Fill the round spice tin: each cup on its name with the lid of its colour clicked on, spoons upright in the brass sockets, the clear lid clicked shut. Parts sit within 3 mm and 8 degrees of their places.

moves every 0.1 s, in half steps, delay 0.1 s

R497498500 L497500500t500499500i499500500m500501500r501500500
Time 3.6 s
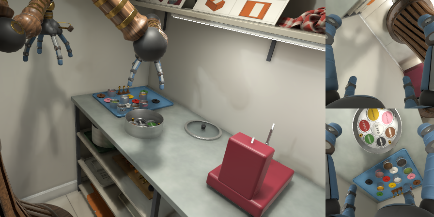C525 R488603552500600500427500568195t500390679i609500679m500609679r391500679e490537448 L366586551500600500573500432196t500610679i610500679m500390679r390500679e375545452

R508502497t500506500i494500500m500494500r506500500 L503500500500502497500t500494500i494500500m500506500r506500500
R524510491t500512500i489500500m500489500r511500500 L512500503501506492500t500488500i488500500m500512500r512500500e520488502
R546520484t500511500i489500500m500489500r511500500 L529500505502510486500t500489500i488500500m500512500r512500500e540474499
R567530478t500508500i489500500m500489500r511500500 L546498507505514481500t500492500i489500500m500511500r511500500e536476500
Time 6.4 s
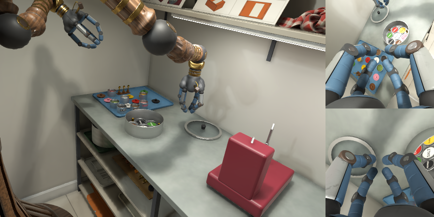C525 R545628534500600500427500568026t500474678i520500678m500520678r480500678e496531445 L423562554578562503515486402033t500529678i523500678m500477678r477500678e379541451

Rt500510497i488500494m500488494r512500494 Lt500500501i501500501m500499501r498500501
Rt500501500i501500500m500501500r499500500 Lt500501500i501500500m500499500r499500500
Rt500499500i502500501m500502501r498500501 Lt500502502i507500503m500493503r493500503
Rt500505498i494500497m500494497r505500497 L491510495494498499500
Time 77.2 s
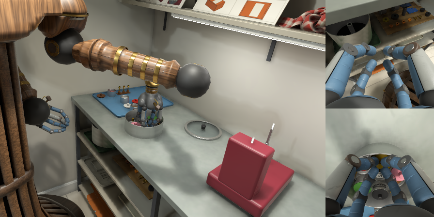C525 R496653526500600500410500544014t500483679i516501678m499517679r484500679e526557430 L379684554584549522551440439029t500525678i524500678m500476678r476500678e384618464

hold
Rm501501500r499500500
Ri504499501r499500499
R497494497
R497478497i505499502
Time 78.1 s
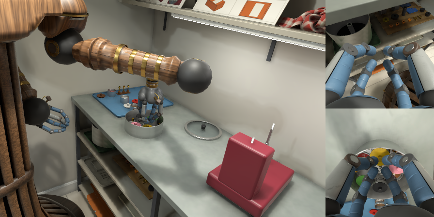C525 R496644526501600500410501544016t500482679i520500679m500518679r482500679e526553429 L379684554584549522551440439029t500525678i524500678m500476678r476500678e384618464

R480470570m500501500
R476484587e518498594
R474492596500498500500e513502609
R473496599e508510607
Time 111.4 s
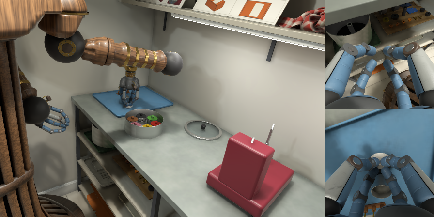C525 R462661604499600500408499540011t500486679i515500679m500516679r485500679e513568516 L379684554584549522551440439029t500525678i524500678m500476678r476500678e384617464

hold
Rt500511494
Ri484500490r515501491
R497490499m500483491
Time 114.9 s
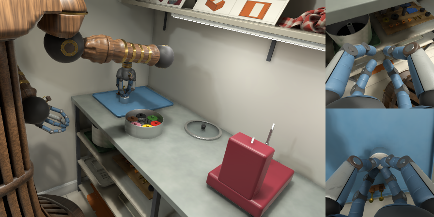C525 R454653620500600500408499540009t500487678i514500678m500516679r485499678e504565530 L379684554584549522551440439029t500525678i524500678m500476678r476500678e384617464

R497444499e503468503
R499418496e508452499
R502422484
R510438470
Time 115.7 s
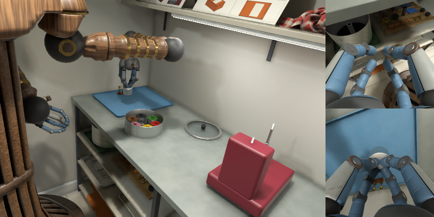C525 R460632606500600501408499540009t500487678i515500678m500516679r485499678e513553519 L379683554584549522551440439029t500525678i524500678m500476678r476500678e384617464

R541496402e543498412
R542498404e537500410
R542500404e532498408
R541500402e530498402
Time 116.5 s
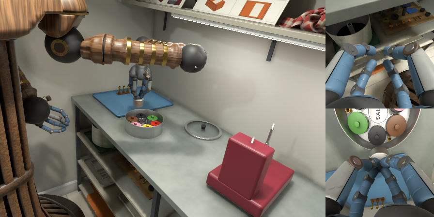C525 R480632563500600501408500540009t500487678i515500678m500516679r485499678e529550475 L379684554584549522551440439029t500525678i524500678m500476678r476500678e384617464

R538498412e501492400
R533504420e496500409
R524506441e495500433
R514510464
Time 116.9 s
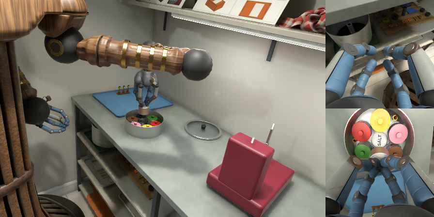C525 R489632544500600501408500540009t500487678i515500678m500516679r485499678e530550451 L379683554584549522551440439029t500525678i524500678m500476678r476500678e384617464

R504508483
hold
hold
hold
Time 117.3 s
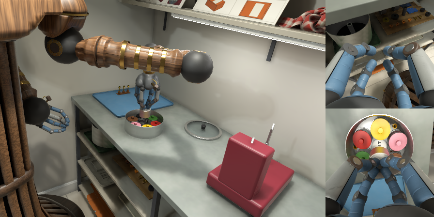C525 R490634541500600500408500540009t500487678i515500678m500516679r485499678e529550445 L379684554584549522551440439029t500525678i524500678m500476678r476500678e384617464

R497512499
R497528499
R498546501
R498556501
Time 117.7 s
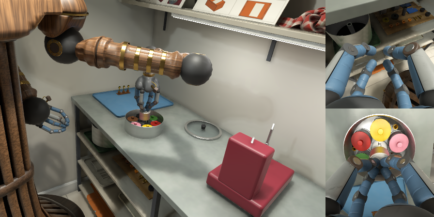C525 R490639541500600500408500540009t500487678i514500678m500516679r485499678e529552446 L379684554584549522551440439029t500525678i524500678m500476678r476500678e384617464

R497552499
R497540497e497522503
R497528499e498512505
R497518499
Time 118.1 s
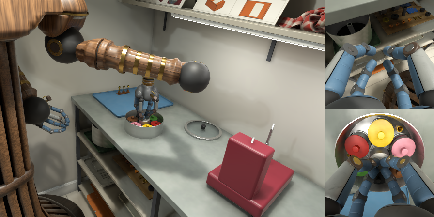C525 R490650541500600500408500540009t500487678i515500678m500516679r485499678e529559447 L379683554584549522551440439029t500525678i524500678m500476678r476500678e384617464

R497512499
R497510499
hold
hold
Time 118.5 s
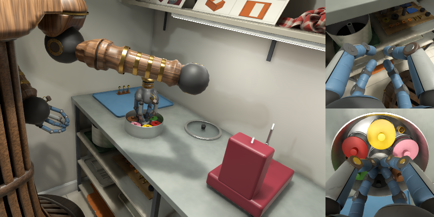C525 R491653541500600500408500540009t500487678i514500678m500516679r485499678e528561447 L379684554584549522551440439029t500525678i524500678m500476678r476500678e384617464

R496500500
hold
R497498499
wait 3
Rt500510494i486500492m500484491r514501492
Rt500504498i494500497m500493497r506500497
Rt500499500i501500500m500501500r499500500
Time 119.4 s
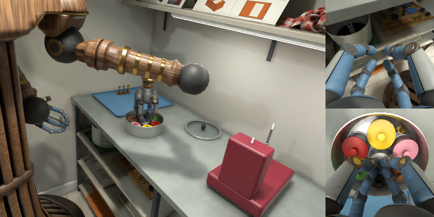C525 R490653541500600500408500540010t500486678i515500678m500516679r485499678e528561447 L379684554584549522551440439029t500525678i524500678m500476678r476500678e384617464

hold
R496500500t500499500i501500500m500502500r499500500
Rt500499499i501500499r499500499
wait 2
R497498499
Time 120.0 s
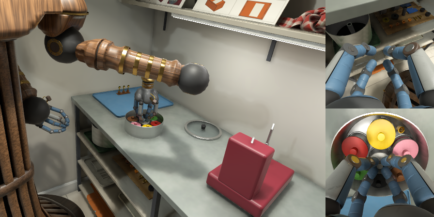C525 R490653541500600500408500540015t500483678i517500678m500518679r483499678e528561447 L379684554584549522551440439029t500525678i524500678m500476678r476500678e384617464

Rm500501500
R497494499
R497482499
R497464499r501501500
R497450503t500499500
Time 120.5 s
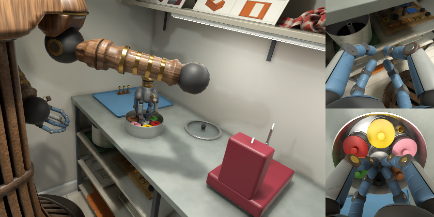C525 R490650541500600500408500540015t500483678i517500678m500518679r482499678e529560447 L379684554584549522551440439029t500525678i524500678m500476678r476500678e384617464

R496442510500502500500i501500501r500501501
R488448530502504499500t500499501r499500501
R481462555504506499500r499500501
R474476577504508499500e504494580
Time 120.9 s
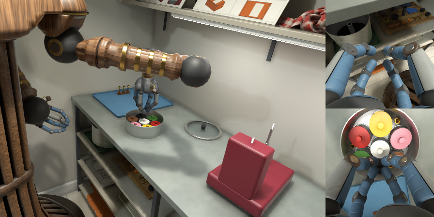C525 R489639546501600501409500542016t500482679i518500679m500518679r482500678e529555449 L379684554584549522551440439029t500525678i524500678m500476678r476500678e384617464

R470488592505510496500e501496596
R467494597507510495500
R465496598509510496500
R465498596509512496500
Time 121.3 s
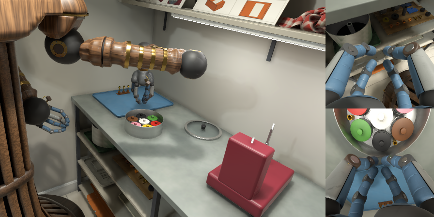C525 R483637567503600505412500548016t500482679i518500679m500518679r482500679e529555470 L379684554584549522551440439029t500525678i524500678m500476678r476500678e384618464

R467500595510514494500
R467500597510514494500e476508591
R467498597510514494500e471504591
R467498597510514494500e467506591
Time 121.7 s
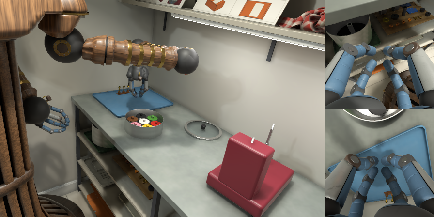C525 R476637589508599510418500557016t500482679i518500679m500518679r482500679e525557491 L379683554584549522551440439029t500525678i524500678m500476678r476500678e384617464

R467500597510514492500e466506587
R467498597510514492500e459506587
R467498597510514492500e453504587
R467498597510514492500e451504582
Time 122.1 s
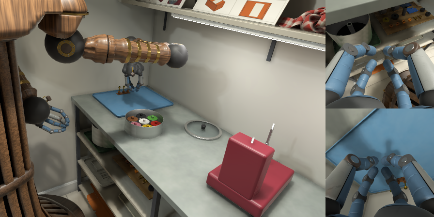C525 R469637611514598515425501566016t500482679i518500679m500518679r482500679e517558512 L379683554584549522551440439029t500525678i524500678m500476678r476500678e384617464

R467498597510514492500e444506582
R470498598510514492500e441500579
R469500596508512493500
R469498596508510493500
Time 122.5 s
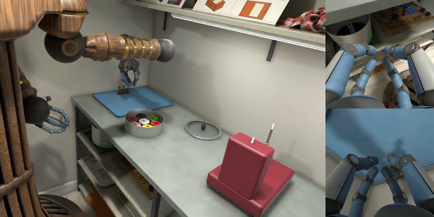C525 R462637634521596518433501574016t500482679i518500679m500518679r482500679e504558531 L379684554584549522551440439029t500525678i524500678m500476678r476500678e384617464

R470498598508510493500
R471504591507508495500
R474508581505506496500e426504557
R482514559
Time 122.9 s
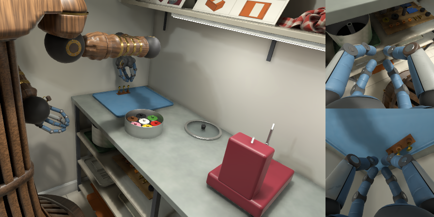C525 R456638655525595519438501578016t500482679i518500679m500518679r482500679e487559547 L379684554584549522551440439029t500525678i524500678m500476678r476500678e384617464

R488518535
R497514514
R501504502504500499500
hold
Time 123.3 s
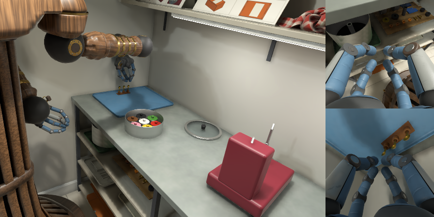C525 R454641662527594520439501579016t500482679i518500679m500519679r482500679e478561554 L379684554584549522551440439029t500525678i524500678m500476678r476500678e384617464

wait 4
R499498498
hold
R499498498
hold
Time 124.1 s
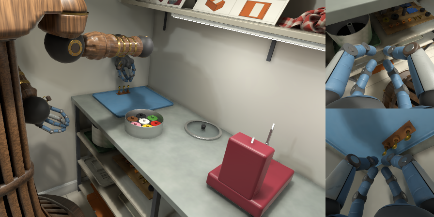C525 R454641662527594521439500579016t500482679i518500679m500519679r482500679e479561553 L379684554584549522551440439029t500525678i524500678m500476678r476500678e384617464

hold
Rt500503500i488500495m500496500r494500500
Ri487500493
Ri487500492r494500500
Ri487500492r494500500
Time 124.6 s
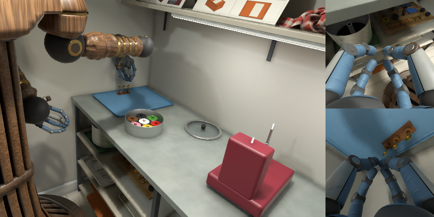C525 R454641662527594521439500579011t500485679i508500674m500516679r477500679e479561553 L379684554584549522551440439029t500525678i524500678m500476678r476500678e384617464

Ri488500491r494500500
Ri488500491r494500500
Ri488500491r494500500
Ri489500490r493500500
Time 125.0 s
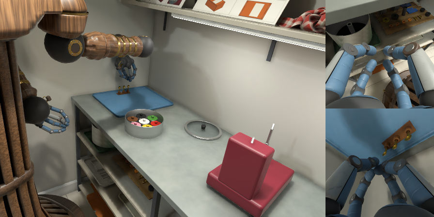C525 R454641662527594521439500579010t500485679i494500664m500515679r471500678e479561553 L379684554584549522551440439029t500525678i524500678m500476678r476500678e384617464

Ri489500490r492500500
Ri490500489r493500501
Ri491500490
Ri494500492r497500500
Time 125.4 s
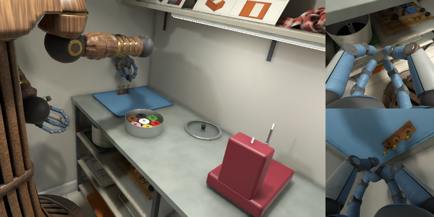C525 R454641662527594521439500579010t500485679i481500651m500515679r462500679e479561553 L379684554584549522551440439029t500525678i524500678m500476678r476500678e384617464

R497500499i497500494
R496512500i498500495
R494528500500498500500i499500495
R494540500i499500495
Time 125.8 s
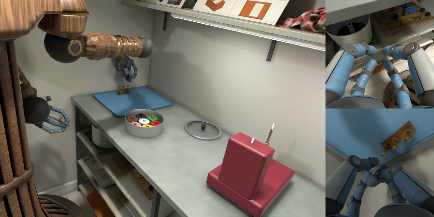C525 R454644662527594521438500579010t500485679i476500643m500515679r460500679e478562553 L379684554584549522551440439029t500525678i524500678m500476678r476500678e384617464

R496544500501498497500i499500495
R497536499i499500495e489516504
R497520499i499500495
R497508499i499500495
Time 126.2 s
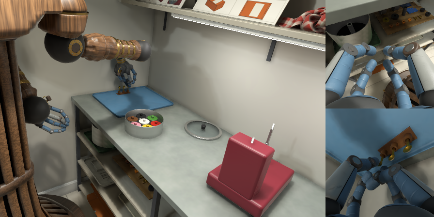C525 R453652662527594521438501578010t500485679i475500637m500515679r460500679e476566554 L379684554584549522551440439029t500525678i524500678m500476678r476500678e384617464

Ri499500495
Ri500500495
Ri500500495
Rt500505499i500500495m500492497
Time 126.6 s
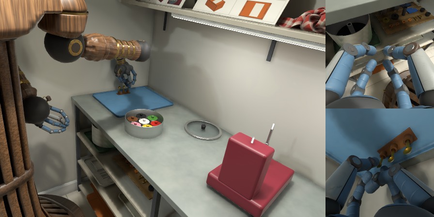C525 R453653662527594521437500578010t500485679i474500630m500515679r460500679e476567554 L379684554584549522551440439029t500525678i524500678m500476678r476500678e384617464

Rt500505500i500500495
Ri500500495m500492497
Rt500503500i500500495m500492497
Rt500505498i500500496
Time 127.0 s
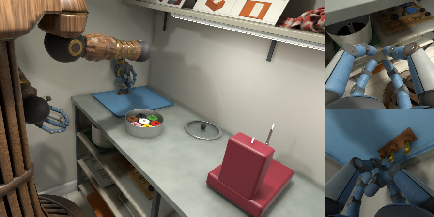C525 R453653662527594521437500578001t500488680i474500624m500510677r460500679e476567554 L379684554584549522551440439029t500525678i524500678m500476678r476500678e384617464

Rt500507497m501492497
Rt500508495m501490495
Rt500509494m501488493
Rt500510493m501487492
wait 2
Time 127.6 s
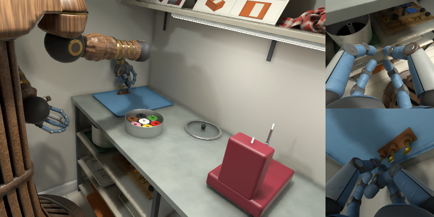C525 R453653662527594521437500578000t500489679i474500621m500508678r460500679e476567554 L379684554584549522551440439029t500525678i524500678m500476678r476500678e384617464

R497478499
R499458498500502500500
R500442496500506500500
R500436489500508500500e507466502
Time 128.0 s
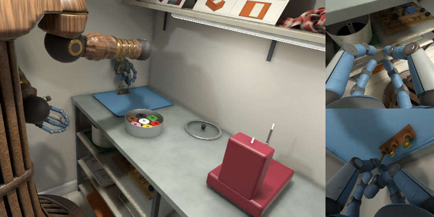C525 R453647662527594521438500579000t500489679i474500621m500508678r460500679e477565554 L379684554584549522551440439029t500525678i524500678m500476678r476500678e384617464

R504440473500514500500
R509452453500522500500
R513466430498530501500
R517474414498536501500
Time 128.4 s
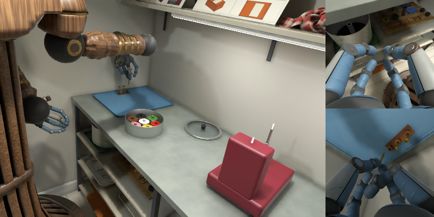C525 R455636654530594518450500586000t500489679i474500621m500508678r460500679e482558551 L379684554584549522551440439029t500525678i524500678m500476678r476500678e384617464

R520484404498542501500e544496465
R522492399498548501500e542502464
R522498397497554499500e539506463
R522500397496556500500
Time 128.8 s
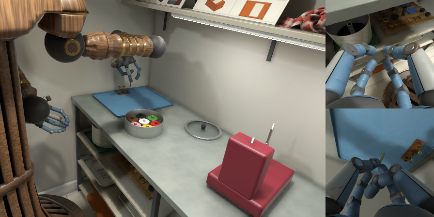C525 R460632632534594508481499598000t500489679i474500621m500508678r460500679e493557542 L379683554584549522551440439029t500525678i524500678m500476678r476500678e384617464

R521500401496558501500e532500468
R522498403498558501500e534460467
R522498403497558499500e534456465
R520498404496560501500e534464461
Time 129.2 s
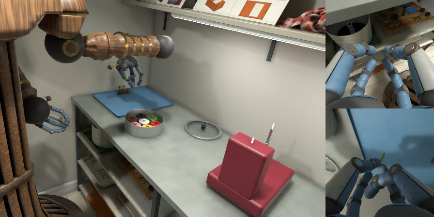C525 R466633610534594493524499597000t500489679i474500621m500508678r460500679e502554533 L379683554584549522551440439029t500525678i524500678m500476678r476500678e384617464

R519502406496560501500e535468458
R520500408498558501500e537480451
R521498406498558501500e536470445 Le501500502
R522498403496560501500e537472440
